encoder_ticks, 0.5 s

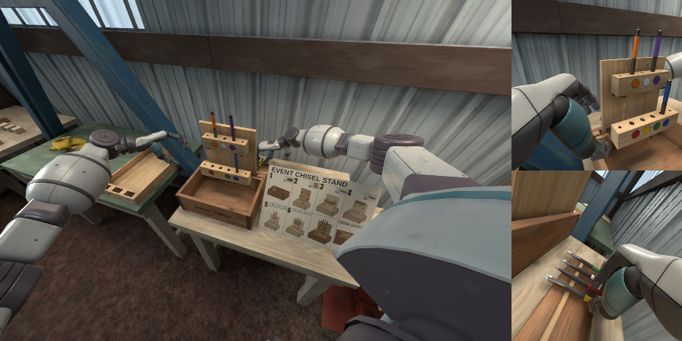R joints 65 60 -74 65 133 -33 -71, 772 -491 63, 21 16 -97, 75 60 26, 18, tips 22 38 153, 29 77 155, 6 77 155. L joints 73 19 -56 59 114 -60 -34, 810 -77 259, -30 -56 -77, -53 77 -36, 69, tips 21 -13 153, 30 -102 154, 6 -103 154. Torso joints 551. Base. Head -32 44. Camera 122 -44 735, 61 -38 -69, -53 -85 0
2786,2733,1207,2792,3565,1669,1243,18,22,38,153,29,77,155,6,77,155,2875,2267,1411,2723,3347,1363,1660,69,21,-13,153,30,-102,154,6,-103,154,551,0,0,2048,1683,2547

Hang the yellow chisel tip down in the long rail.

2777,2730,1210,2794,3564,1677,1240,18,22,38,153,29,77,155,6,78,155,2875,2266,1411,2723,3347,1363,1660,69,21,-13,153,30,-102,154,6,-103,154,551,0,0,2048,1683,2547
